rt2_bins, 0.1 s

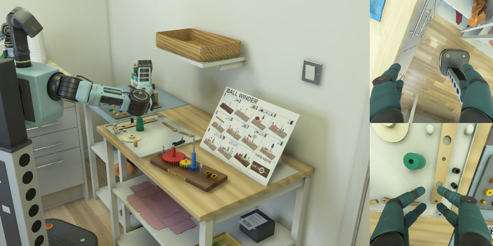R 504 -309 891, 0 0 -100, 36 93 0, 21, tips 19 -19 131, 19 19 131, -19 18 131, -19 -18 131. L 302 370 1046, 0 0 -100, 0 -100 0, 112, tips 19 66 131, 19 -66 131, -19 -66 131, -19 66 131. Base. Camera -1064 -1344 1620, 81 42 -40, 46 -89 0

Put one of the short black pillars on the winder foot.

0 134 136 123 128 128 128 206 128 128 128 128 128 128 128 128 128 128 128 128 128 128 128 128 128 128 0 128 128 128 128 128 128 128 128 128 128 128 128 128 128 128
